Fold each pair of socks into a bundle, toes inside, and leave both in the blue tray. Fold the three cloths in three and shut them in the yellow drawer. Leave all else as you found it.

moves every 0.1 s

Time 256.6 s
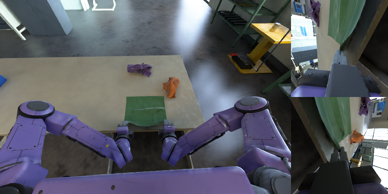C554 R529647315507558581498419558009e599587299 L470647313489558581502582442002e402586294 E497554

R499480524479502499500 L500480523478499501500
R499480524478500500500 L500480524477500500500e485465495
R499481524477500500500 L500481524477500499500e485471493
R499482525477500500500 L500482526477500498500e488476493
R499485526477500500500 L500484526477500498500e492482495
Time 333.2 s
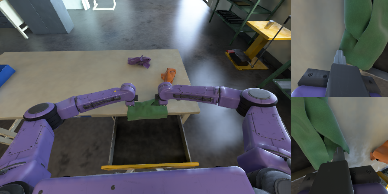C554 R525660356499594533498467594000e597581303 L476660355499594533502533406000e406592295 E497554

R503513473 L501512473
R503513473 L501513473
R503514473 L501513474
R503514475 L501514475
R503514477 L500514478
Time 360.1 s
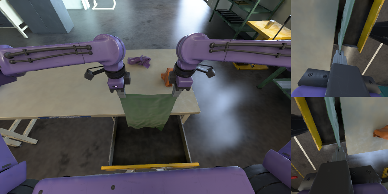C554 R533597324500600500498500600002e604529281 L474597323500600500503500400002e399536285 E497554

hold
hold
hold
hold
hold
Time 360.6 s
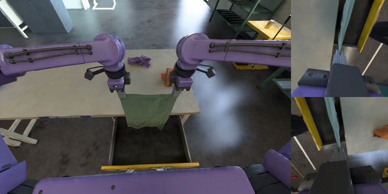C554 R533597324500600500498500600002e604529281 L474597323500600500503500400002e399536285 E497554

hold
hold
hold
hold
R501503503 L502503503
R502507507 L503506507
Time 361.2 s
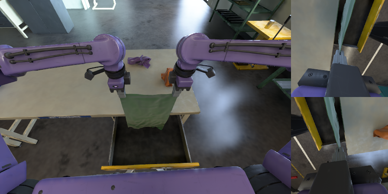C554 R533597325500600500498500600002e604529281 L474598323500600500503500400002e399537285 E497554

R504513511 L504512512501501500500
R504518514 L504518514
R503522512 L503523512
R502524507 L502524506500500500500
R501521495499500500500 L501521495499500500500
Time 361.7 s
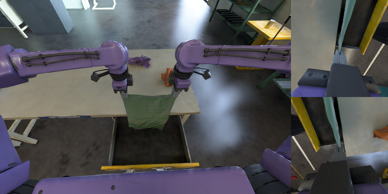C554 R534605329500600500498500600002e603531284 L475605327500600500502500400002e401539288 E497554

R500517484498500500500 L500517484498500500500e496507501
R501513475497500500500e507506497 L501513475497500500500e494505498
R501512471496500500500 L501512471496500500500e493505498
R501514471496500500500 L501514471496500500500
R501516474496500500500 L501517474495500500500
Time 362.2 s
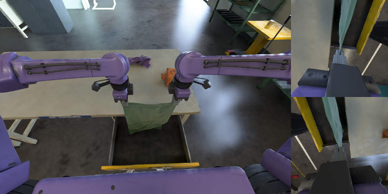C554 R535610320500600496498504600002e605533284 L476610318500600496502496400002e400541288 E497554

R501519476496500500500 L500520476495500500500
R501521477495500500500 L500521477495500500500
R500522477495500500500 L500521478496500500500
R501522477495500500500 L500522478496500500500
R501522478495500500500 L500522478496500500500
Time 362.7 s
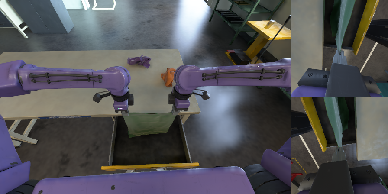C554 R535618312500600491498509600002e607535284 L476618310500600491502491400002e399544289 E497554

R501521478495500500500e502509504 L501522478495500500500e498512503
R500521479496500500500e502510505 L501521478495500500500
R500521478496500500500 L501521478495500500500
R500521478496500500500 L500521478495500500500
R501521478496500500500 L500522478496500499500
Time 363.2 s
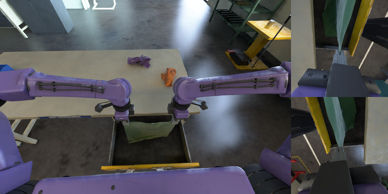C554 R535626304500599485498515599002e607538285 L476626302500599485502485401002e398547290 E497554

R501521477496500500500 L500522477496500499500
R501521477496500500500 L500521477
R501522479 L501522479497500500500e499512504
R500523482 L501523483e501514505
R500524489502500500500 L501524490501500500500
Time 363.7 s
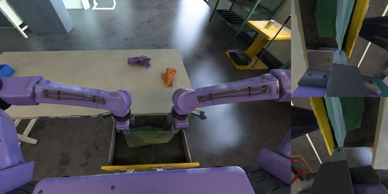C554 R535635295500598481498519598002e607541288 L476635293500598481502481402002e398551292 E497554

R500525497505500500500 L500525498505500500500
R500523509510500500500e497508508 L499522510510500500500
R499520520513500500500 L499520520513500500500
R499518527515500501500 L499518526515500500500
R499518529516500501500 L500517529516500500500e504507504
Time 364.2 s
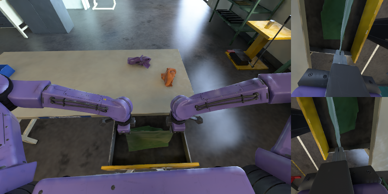C554 R535644300501600494498506600002e605544291 L476644298500600494502494400002e400555293 E497554

R499518528516499501500 L499518528516500500500e505508504
R499518527516499501500 L499518527516500500500e504509504
R499518524516500500500 L499518525516500500500e504509504
R500517522515500500500 L500517522515500500500e506509505
R500514518512500500500 L500514518512500500500e505508504
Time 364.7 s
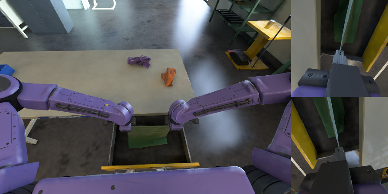C554 R535650309500599514497486599002e603546294 L476651308500599514502514401002e401558295 E497554

R500511514509500501500 L500511514510500500500e503506503
R500507509506500501500
hold
L500501501
hold
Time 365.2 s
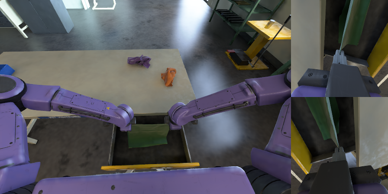C554 R535652313499598521497479598002e602548295 L476652311500598521502521402002e402559296 E497554

hold
hold
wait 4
R500499499 L500499500
R500494498498500500500 L500494498498500500500
R500487495496500499500 L500487495496500500500
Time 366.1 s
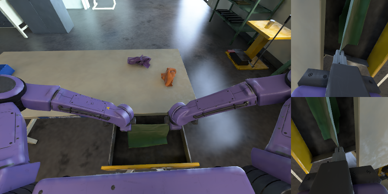C554 R535652312499598520497480598002e602548295 L476652311500598520502520402002e402559295 E497554

R500477493492500499500 L500476492492500500500
R499468490490500499500 L501468491490500500500e494483493
R499462492489500500500e509481484 L501462492489500500500e494481492
R499459494490500500500e510483483 L501459494490500500500e494481491
R500458497492500500500e510484482 L500458497492500500500e494480490
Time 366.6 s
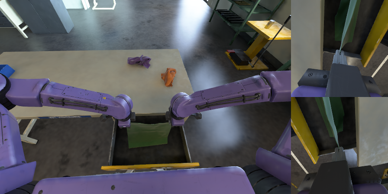C554 R535640309500600508497492600002e605542290 L476640308500600508502508400002e400553293 E497554

R500457499494500500500e508484483 L500457500493500500500e496479489
R500456501495500499500e506485484 L500457502494500500500e496480490
R499457503495500499500 L500457503495500500500e497481490
R499458505 L500458504496500500500e499483491
R499459507497500500500 L500459506e499482491
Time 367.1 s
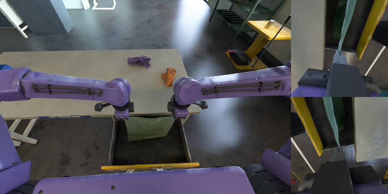C554 R535623310501600502497498600002e607536284 L476623309500600502503502400002e398545289 E497554

R499460510 L500460510498500500500e500483492
R499460514 L500460514e502484493
R499461518499500500500 L500461518e503486494
R499462521 L500462521e505487496
R499463523 L500463522e506487497
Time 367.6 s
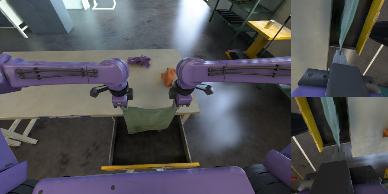C554 R535608316500600500498500600002e607532280 L476608315500600500502500400002e398539286 E497554

R499464523 L499464523e507488498
R499466522 L499466522e507489498
R499469520 L499469520e508490499
R499474518 L500474517e507492500
R500480514 L500480514
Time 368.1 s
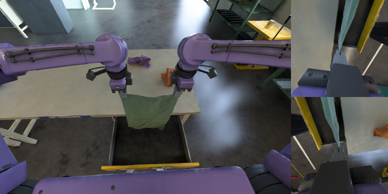C554 R534597323500600500497500600002e605528280 L476597322500600500503500400002e401535285 E497554

R500488509 L500488509
hold
hold
L500499500
hold
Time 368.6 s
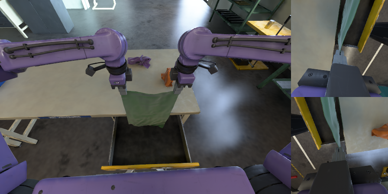C554 R534594326500600500497500600002e604527280 L476594324500600501503501400002e401535285 E497554

hold
hold
hold
hold
hold
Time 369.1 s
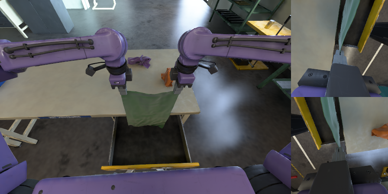C554 R534594326500600500497500600002e604527280 L476594324500600501503501400002e401534285 E497554

hold
hold
hold
hold
hold
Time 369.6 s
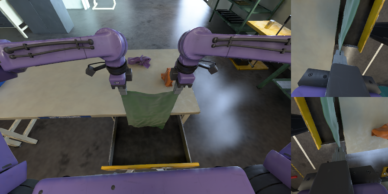C554 R534594326500600500497500600002e604527280 L476594324500600501502501400002e401534285 E497554

hold
hold
hold
hold
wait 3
R500500496499500500500 L500500495499500500500
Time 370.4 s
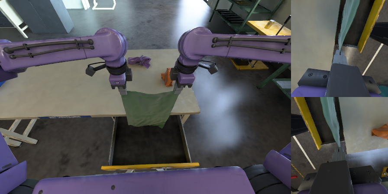C554 R534594326500600500497500600002e604527280 L476594324500600501502501400002e401534285 E497554

R501500490497500500500 L500500490497500500500
R501500482496500500500 L500501482496500500500
R502500475494500500500 L500501476494500500500
R502500471493500500500 L500501472493500500500
R502500470493500500500 L500502469493500500500
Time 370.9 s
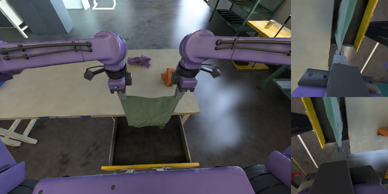C554 R535594318500600495497505600002e605527278 L476594317500600495503495400002e400534284 E497554

R501501469493500500500 L500502469493500500500e495500496
R501501469493500500500 L501503469493500500500e495501496
R501501469492500500500 L501503469492500500500e496501497
R501501469492500500500 L501503469492500500500e496500496
R501501469492500500500 L501502469492500500500e496499496
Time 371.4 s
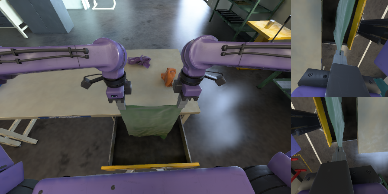C554 R535594307500599485498515599002e607526275 L476595305500599485503485401002e399533282 E497554

R501502469492500500500 L501503469492500500500e496500497
R501503468492500499500 L500503468493500500500
R501503468493500499500 L500503467493500500500
R501503467493500500500 L500503467492500500500
R501504467493499500500 L501503467492500500500
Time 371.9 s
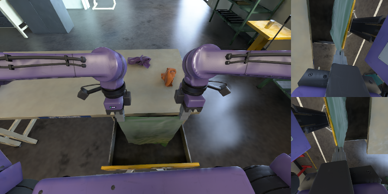C554 R536596294501597476498524597002e609527272 L476597293500597476502476403002e397533281 E497554

R501504468492500500500e507505496 L501504468492500500500
R501505470492500500500 L501505469492500500500
R501506471492500500500 L501506471492500500500
R501508473493500500500 L501508473493500499500e497506502
R501513475494500500500 L501513475494500499500e497508504
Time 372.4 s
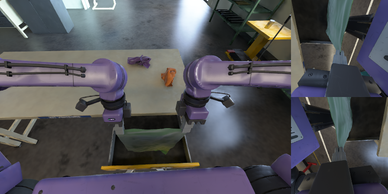C554 R536598283501595467497533594002e612528271 L477599282500594467503467406002e396533280 E497554

R501518479 L500517479e497510505
R500519489 L500519488498500500500e499509506
R500518501501500500500 L500518500501500500500e500508505
R499515514504500500500 L500515513504500500500e501506505
R499511524506500500500 L499512523506500500500e502505504
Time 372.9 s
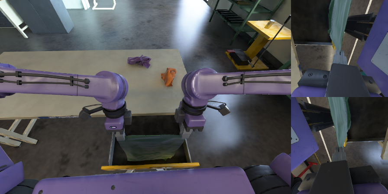C554 R536604281501594467497533594002e612530272 L477605280501594467502467406002e396536282 E497554

R499507529507500500500 L499508530507500500500e502503504
R499505531508500500500 L499506531507500500500e502502503
R499505530508500500500 L499505530508500500500e502502503
R499508528507500500500 L499507528508500501500e502503504
R499512525507500500500 L499511525507500501500
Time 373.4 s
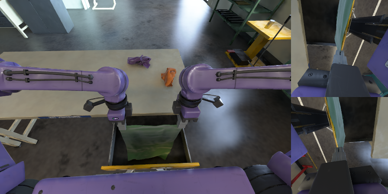C554 R535607293501597476497524597002e610530275 L476608291500597476502476403002e396537283 E497554

R499517523507500500500 L499516523507500500500
R500521521507500500500 L499521522507500500500
R500524521507500501500 L499524521507500500500
R499524521507500501500 L499525521507500500500
R499524521507500501500 L500524520507500500500
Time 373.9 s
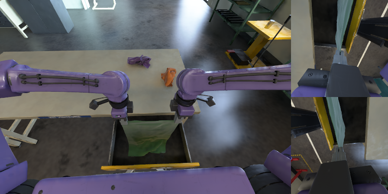C554 R535615301500599484497516599002e608532279 L476616299500599484502484401002e398540286 E497554

R499523521507500500500 L499523520507500500500
R499522521507500500500e497509512 L499522521507500500500
R500521521507500500500 L499521521507500500500e502512507
R500521521507500501500 L499521522507500500500e501512507
R500521522507500500500 L500521522507500500500e501513507
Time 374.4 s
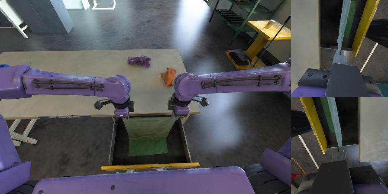C554 R535624309500600492497508600002e607535284 L476625307500600492502492400002e399544289 E497554

R499521522507500500500 L500521522507500500500
R499521522507500500500 L499522522507500500500
R499521522507500500500 L499522522507500500500
R499523518506500501500 L499523519506500500500
R500524513505500501500 L499524514505500500500
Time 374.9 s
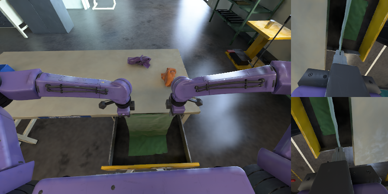C554 R535631317500600500497500600002e604538289 L476632315500600500503500400002e400549292 E497554

R500523504502500501500 L500523504502500500500
R500521495499500500500 L500521495499500500500e501513505
R500517484496500500500e500508505 L500517484496500500500
R501515476494500500500e501508503 L500515476494500500500
R501515472494500500500e502508502 L501515473494500500500
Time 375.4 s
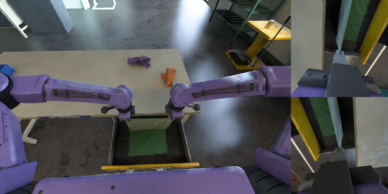C554 R535640313500600498497502600002e603542291 L476641312500600498503498400002e401553293 E497554

R501516472494500500500e501508503 L501516472494500500500
R501517474494500500500 L501517474494500500500
R501519476494500500500 L501518476494500500500
R501519479494500500500 L500519479494500499500
R500518481494500500500 L500518482494500499500
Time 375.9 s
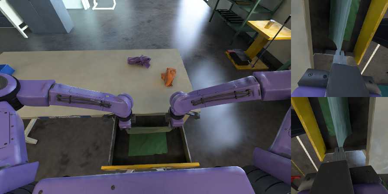C554 R535647304500599490497510599002e603545293 L476647303500600490502490401002e401556295 E497554

R500516485495500500500 L500516485495500499500
R500513489 L500513489496500500500
R501508493 L500509493
R500504496499500500500
hold
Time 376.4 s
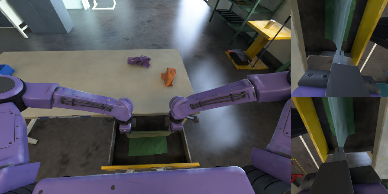C554 R535651301500599486497514599002e602547295 L476652299500599486502486401002e402559295 E497554

L500500499
R500500500
hold
hold
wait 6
R499497503 L500497503
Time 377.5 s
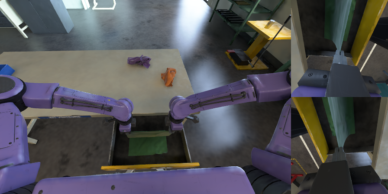C554 R535651301500599486497514599002e602547295 L476652299500599486502486401002e402559296 E497554

R499493506501500500500 L499493506501500500500
R498488511503500500500 L498487511503500500500
R497483513504500500500e502493496 L497483513504500500500e495492494
R497480515504500500500 L497480515505500500500e493489494
R497478516504500499500 L498478515505500500500e493490494
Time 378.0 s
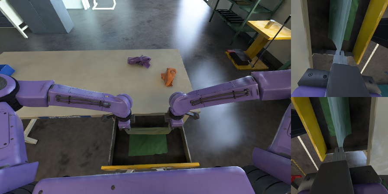C554 R535646305500599490497510599002e602545294 L475646303500599490502490401002e401557294 E497554

R497477516505500500500 L498477515505499500500
R498476515505500500500 L499476515504499500500
R498475514505500500500 L498474514504500500500
R499472513504500500500 L499472514504500500500
R499471513504500500500 L499471513504500500500
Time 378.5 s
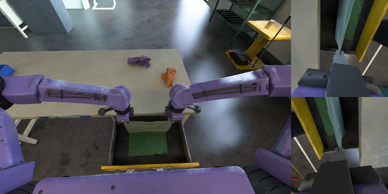C554 R534636310500600496497504600002e603540291 L475637309500600496503496400002e399552292 E497554

R500472512504500500500 L500472512504500501500
R500480509 L500479509504500501500
R500489506503500500500 L500488506
R500503502501500500500e500504502 L500502502e499504501
R500513498500500500500e499508506 L500513498500500500500
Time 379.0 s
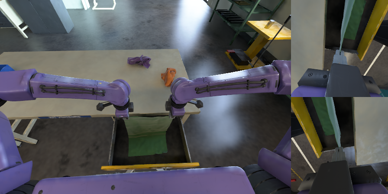C554 R534631313500600499497501600002e604537288 L475631312500600499503499400002e399547290 E497554

R500518490498500500500e499510507 L500518491498500499500
R500518483496500500500 L501518484496500499500
R501517478496500500500 L501517478496500499500
R501517475495500500500 L501517475495500500500
R501517476495500500500 L501517475495500500500
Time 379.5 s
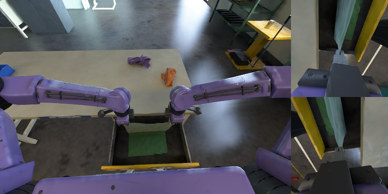C554 R534638307500600494497506600002e604540290 L475638305500600495503495400002e399551292 E497554

R501518477495500500500 L500518477495500500500
R501518479495500500500 L500519479495500500500
R501519479495500500500 L500519479495500500500e502513504
R500519480496500500500 L501519479495500500500
R500519479496500500500 L501519479496500500500
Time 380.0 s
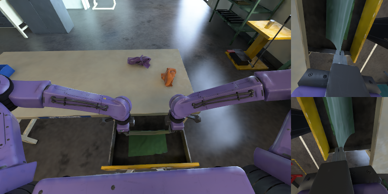C554 R534645299500599488497512599002e603543292 L475645297500599488503488401002e399555293 E497554

R500519480496500500500e497512508 L501519480496500499500
R501519479495500500500e496513508 L500519480495500499500
R501519480494500500500e497514508 L500519480495500499500
R501519480494500500500e496513508 L501519480494500500500
R501518481495500500500e496513507 L501519481495500500500
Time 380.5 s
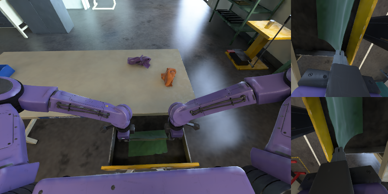C554 R534652291501598481497519598002e601547296 L475653289501598482503482402002e400560295 E497554

R501517483496500500500e495512507 L501517483495500500500
R500514486496500500500e496511506 L500514486
R500511489 L500511489497500500500
R500507493 L500507493
hold
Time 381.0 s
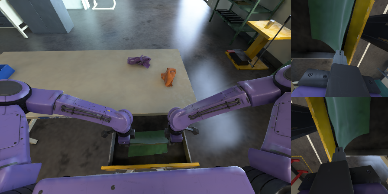C554 R534657286501597478497522597002e600551298 L475657285501598478503478403002e401563296 E497554

hold
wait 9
R500500499 L500500499
R500504497499500500500 L500503497499500500500
R500508493 L500508494
R500515491498500500500 L500515492498500500500
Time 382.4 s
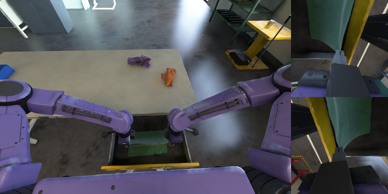C554 R534657286501597477497523597002e599552298 L475658284501597477503477403002e402564296 E497554

R500521491 L500521492
R500526494 L500526494e503520503
R500528498499500500500 L500528498
R500528504 L500528504
R500527510e492519508 L499527510
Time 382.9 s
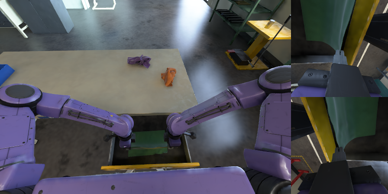C554 R534667284501597475497525597002e596557302 L476667282500597476503476403002e404570297 E497554

R500524515501500500500e494519506 L499524515
R500522520 L499521520501500500500
R499520523 L500519523
R499519524502500500500 L500518524502500500500
R499519524 L499519524e505513501
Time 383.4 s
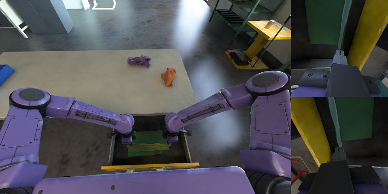C554 R534676291501597476497524597002e594564304 L475676289500597476503476403002e406575298 E497554

R499520523 L499519524e503514500
R500521523 L499520522
R500521522501500500500 L499521522502500499500
R500522522502500500500 L499522521
R499522521e495518502 L499522521
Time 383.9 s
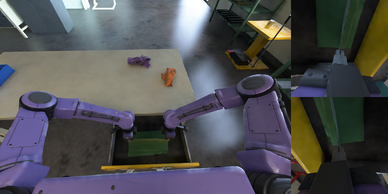C554 R534684299501597478497522597002e591569306 L475684298501598478503478402002e408581298 E497554

R499523520e494520502 L499522520501500500500
R499523520e494518502 L500522520
R500522518 L500522518
R500520516 L500520517
R500517513 L499517513
